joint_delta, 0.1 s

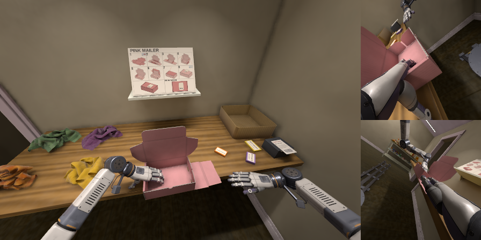R joints -9 57 -3 79 129 -78 -104, 387 -387 821, 13 48 -87, 22 84 50, 29, tips 56 104 74, 27 143 97, 4 153 102, -18 145 98, -39 121 88. L joints 29 25 -34 90 67 -80 -59, 503 100 817, 2 -1 -100, -1 100 -1, 96, tips 15 36 107, 21 -130 107, 4 -132 107, -12 -131 104, -31 -125 84. Torso joints 729. Base. Camera 134 -16 1461, 82 -14 -55, -17 -98 0

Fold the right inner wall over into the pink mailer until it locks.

R505500497499498501504499t499500501i500500500m500501500r500500500l499502497 L507497483485476490509500t500500500i501500500m500523510r500499500l500499500 B500500500
